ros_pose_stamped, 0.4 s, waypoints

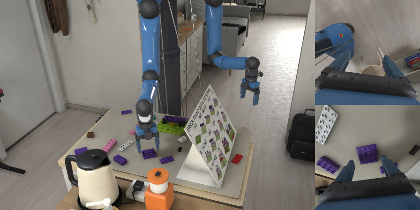R 472 -482 54, 0 1 -100, 27 96 1, 78. L 420 213 72, 0 0 -100, 100 -6 0, 94. Base. Camera 1527 -988 938, -77 41 -49, 50 86 -6
right_pose: {position: {x: 0.4716, y: -0.4824, z: 0.0541}, orientation: {x: 0.138, y: 0.990, z: 0.003, w: 0.001}}
right_gripper: {position: 0.0783}
left_pose: {position: {x: 0.4202, y: 0.2131, z: 0.0717}, orientation: {x: 0.726, y: 0.687, z: 0.002, w: 0.000}}
left_gripper: {position: 0.0940}
base: {forward: 0.0000, left: 0.0000, turn_left: 0.000}

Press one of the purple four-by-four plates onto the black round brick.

right_pose: {position: {x: 0.4709, y: -0.4802, z: 0.0503}, orientation: {x: 0.135, y: 0.991, z: 0.002, w: 0.001}}
left_pose: {position: {x: 0.4200, y: 0.2132, z: 0.0718}, orientation: {x: 0.723, y: 0.690, z: 0.000, w: 0.003}}
base: {forward: 0.0000, left: 0.0001, turn_left: 0.000}
